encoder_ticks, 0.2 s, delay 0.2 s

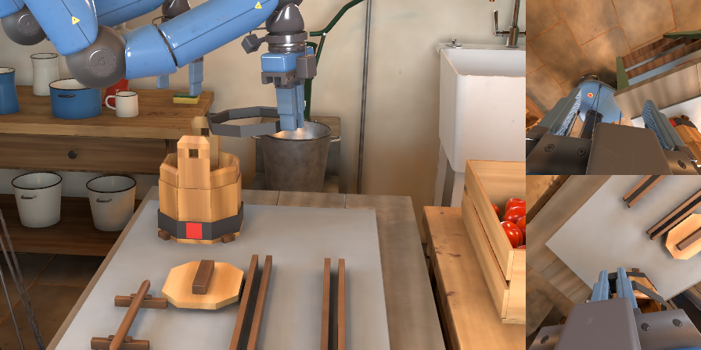R joints 9 21 93 -5 -110 52, 554 -313 237, 5 -9 -99, -89 -45 0, 13. L joints -7 20 89 0 -109 27, 545 157 202, -1 0 -100, 34 -94 0, 94. Torso joints 825. Base. Camera -122 -1425 603, 46 82 -34, 88 -48 1
2155,2286,3107,1990,792,2639,13,1966,2271,3060,2048,810,2358,94,825,0,0,2048

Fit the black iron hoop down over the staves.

2063,2212,3245,1988,755,2459,0,1966,2271,3061,2048,810,2358,94,825,0,0,2048
